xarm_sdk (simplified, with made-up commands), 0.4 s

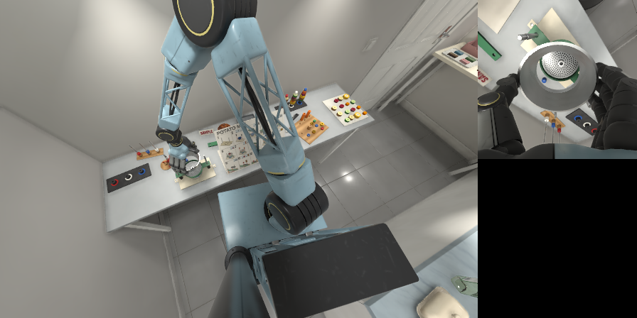R 459 380 186, 0 0 -100, -83 56 0, 132, tips 0 -79 177, 30 70 179, 0 76 177, -30 69 179. Base. Camera 1 189 983, 44 -10 -89, -22 -97 0
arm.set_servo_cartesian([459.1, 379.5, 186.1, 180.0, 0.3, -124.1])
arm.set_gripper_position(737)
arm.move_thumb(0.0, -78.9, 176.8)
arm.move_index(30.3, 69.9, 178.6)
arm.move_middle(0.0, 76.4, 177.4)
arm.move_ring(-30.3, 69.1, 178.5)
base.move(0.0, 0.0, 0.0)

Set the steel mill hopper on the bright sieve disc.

arm.set_servo_cartesian([449.2, 379.1, 171.5, 179.7, 0.0, -124.0])
arm.set_gripper_position(653)
arm.move_thumb(0.0, -68.9, 178.8)
arm.move_index(30.3, 66.9, 178.9)
arm.move_middle(0.0, 65.9, 179.1)
arm.move_ring(-30.3, 66.1, 178.9)
